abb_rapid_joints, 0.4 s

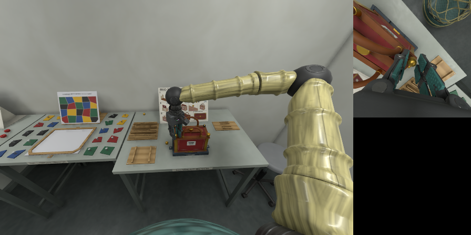R joints 118 47 67 123 -75 -78 -123, 598 -141 181, 0 0 -100, -25 97 0, 25. Torso joints 605. Base. Camera 135 -23 648, 78 -21 -59, -26 -97 0
MoveAbsJ [118.1,46.6,67.1,123.4,-75.0,-78.5,-122.9], vmax, fine, tool0;
g_MoveTo 25.0;
Set_torso [604.9];
Set_base [0.0,0.0,0.0];

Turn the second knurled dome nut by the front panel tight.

MoveAbsJ [116.3,47.1,69.2,123.5,-75.8,-79.8,-144.0], vmax, fine, tool0;
Set_base [0.1,0.1,0.0];
